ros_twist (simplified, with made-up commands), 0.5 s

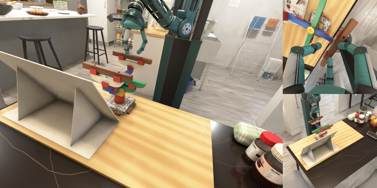R 318 -190 267, 0 0 -100, -100 3 0, 53, tips 0 -35 152, 30 17 152, -30 17 152. Base. Camera 907 54 444, -81 -23 -54, -34 93 12

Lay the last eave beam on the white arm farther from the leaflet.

twist: {linear: {x: -0.001, y: 0.000, z: 0.099}, angular: {x: 0.00, y: 0.00, z: 0.00}}
gripper: {position: 0.060}
thumb: {thumb_x: 0.000, thumb_y: -0.007, thumb_z: 0.000}
index: {index_x: 0.006, index_y: 0.004, index_z: 0.000}
middle: {middle_x: -0.006, middle_y: 0.004, middle_z: 0.000}
cmd_vel: {linear: {x: 0.000, y: 0.000}, angular: {z: 0.000}}
